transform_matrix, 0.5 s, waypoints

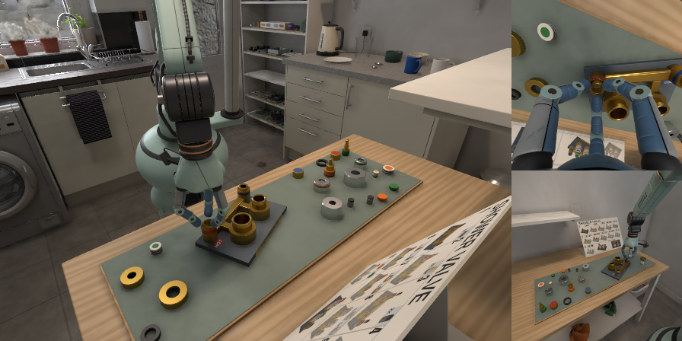R 436 -85 81, 0 0 -100, 0 100 0, 23, tips 0 -19 147, 17 9 146, -17 10 146. Base. Camera 901 -203 469, -77 39 -51, 46 89 -2
matrix: -1.000 0.000 -0.004 0.436 0.000 1.000 0.004 -0.085 0.004 0.004 -1.000 0.081; gripper: 0.023; thumb: 0.000 -0.019 0.147; index: 0.017 0.009 0.146; middle: -0.017 0.010 0.146
base: 0.000 0.000 0.000

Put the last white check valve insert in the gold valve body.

matrix: -1.000 0.000 0.000 0.435 0.000 1.000 0.000 -0.025 0.000 0.000 -1.000 0.099; gripper: 0.028; thumb: 0.000 -0.022 0.147; index: 0.019 0.011 0.146; middle: -0.019 0.011 0.146
